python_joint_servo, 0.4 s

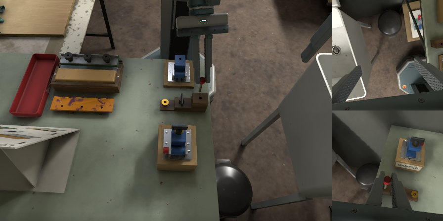R joints 120 10 -108 127 64 -73 117, 554 61 955, 64 16 -75, 16 -98 -7, 16. L joints 134 48 -114 94 -61 98 -138, 571 337 1096, 0 0 -100, 0 -100 0, 128. Torso joints 574. Base. Camera 938 -27 1451, -48 -1 -88, -9 100 4
right.servo_j([2.087, 0.176, -1.892, 2.208, 1.116, -1.270, 2.036])
right.gripper.move(0.016)
left.servo_j([2.332, 0.835, -1.984, 1.643, -1.072, 1.713, -2.402])
left.gripper.move(0.128)
torso.move(0.574)
base.move(0.000, 0.000, 0.000)

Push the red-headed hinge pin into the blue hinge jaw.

right.servo_j([1.989, 0.396, -1.804, 2.208, 1.385, -1.177, 2.228])
right.gripper.move(0.000)
left.servo_j([2.332, 0.835, -1.984, 1.644, -1.073, 1.713, -2.402])
